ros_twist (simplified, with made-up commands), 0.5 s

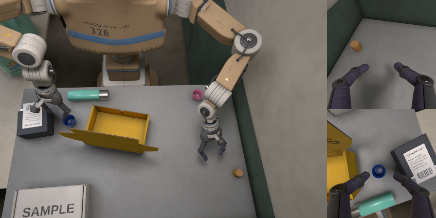R 392 -247 153, 24 -10 -97, -39 -92 0, 49, tips 0 -33 146, 0 33 147. L 593 386 95, 66 20 -72, 27 -96 -2, 54, tips 0 35 146, 0 -35 146. Base. Camera 690 76 960, -34 12 -93, 8 99 10

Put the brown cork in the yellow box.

right_twist: {linear: {x: 0.000, y: 0.000, z: 0.000}, angular: {x: 0.00, y: 0.00, z: 0.00}}
right_gripper: {position: 0.050}
right_thumb: {thumb_x: 0.000, thumb_y: 0.000, thumb_z: 0.000}
right_index: {index_x: 0.000, index_y: 0.000, index_z: 0.000}
left_twist: {linear: {x: 0.080, y: 0.197, z: -0.033}, angular: {x: 0.01, y: -0.12, z: 0.18}}
left_gripper: {position: 0.054}
left_thumb: {thumb_x: 0.000, thumb_y: 0.000, thumb_z: 0.000}
left_index: {index_x: 0.000, index_y: 0.000, index_z: 0.000}
cmd_vel: {linear: {x: 0.000, y: 0.000}, angular: {z: 0.000}}
